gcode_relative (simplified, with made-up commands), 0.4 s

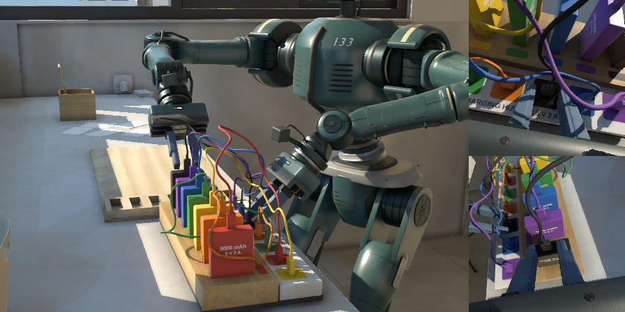R 569 49 130, 32 66 -68, 89 -45 -1, 27. L 531 200 53, 63 -32 -71, -46 -89 0, 30. Base. Camera 1274 948 431, -66 -71 -25, -74 68 1

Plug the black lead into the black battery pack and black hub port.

T1 G91 G1 X-2.5 Y-5.3 Z7.4
T2 G91 G1 X-4.6 Y2.6 Z6.3
